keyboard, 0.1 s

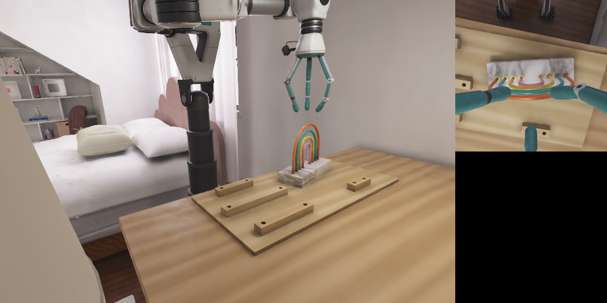R 238 87 741, 0 100 0, 97 0 23, 54, tips 0 -34 199, 29 16 200, -29 16 200. Camera 1135, -1 28 96, 100 4 0

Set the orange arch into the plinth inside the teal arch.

> r7 z6
